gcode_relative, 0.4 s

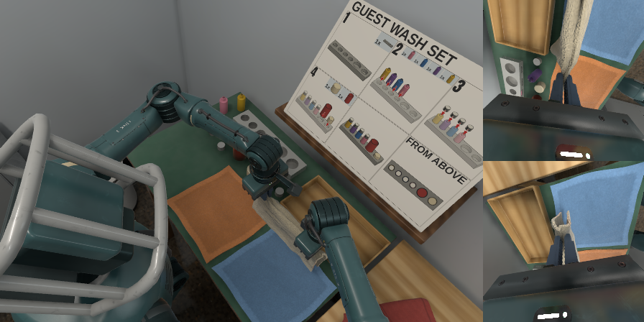R 456 -181 180, 13 1 -99, -99 0 -13, 6. L 455 2 180, 14 0 -99, -99 1 -14, 5. Base. Camera 112 -287 939, 38 44 -81, 79 -61 4

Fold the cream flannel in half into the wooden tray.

T1 G91 G1 X18.6 Y-16.9 Z0.6 A-0.1 B-8.3 C0.2 S4.7
T2 G91 G1 X18.1 Y-17.8 Z-0.5 A-0.4 B-8.6 C0.1 S0.0
